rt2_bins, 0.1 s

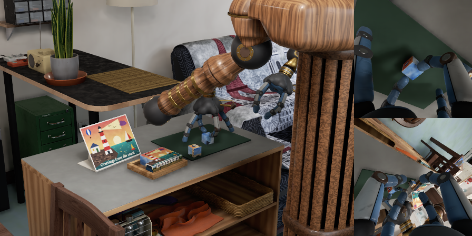R 444 -95 181, -9 64 -76, -5 76 65, 51, tips 0 -35 179, 35 0 179, 0 35 179, -36 0 179. L 623 62 44, 0 0 -100, -100 -1 0, 36, tips 0 27 163, 127 0 172, 0 -29 163, -116 0 177. Base. Camera -1192 1175 857, 84 -44 -33, -47 -88 0

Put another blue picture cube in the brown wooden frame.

0 128 128 128 128 128 128 189 128 128 128 128 128 128 128 128 128 128 128 128 127 128 129 128 128 128 195 128 128 128 133 128 124 128 129 128 122 128 125 128 128 128
